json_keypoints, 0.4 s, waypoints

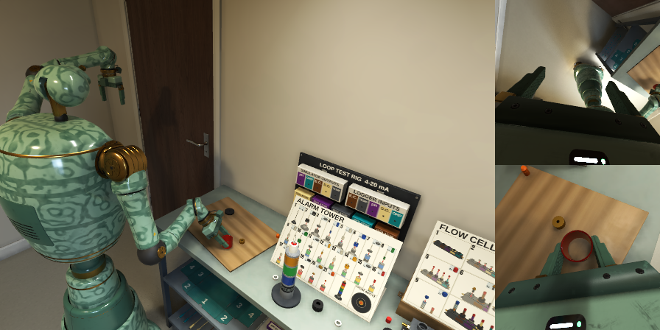R 340 -448 36, 17 -65 -74, -96 -26 1, 49. L 518 287 507, 0 0 -100, 0 -100 0, 110. Base. Camera -561 -900 943, 82 34 -46, 40 -91 4
{"right": {"points": [319.6, -370.0, 125.7, 373.4, -438.3, 36.1, 306.6, -456.7, 36.7]}, "left": {"points": [517.6, 286.6, 626.8, 518.0, 221.8, 506.7, 517.9, 351.8, 506.9]}, "base": [0.0, 0.0, 0.000]}

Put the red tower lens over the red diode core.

{"right": {"points": [317.4, -374.1, 184.4, 370.4, -442.2, 94.7, 306.6, -460.4, 95.2]}, "left": {"points": [517.7, 286.6, 626.8, 518.1, 221.8, 506.8, 517.9, 351.8, 506.9]}}
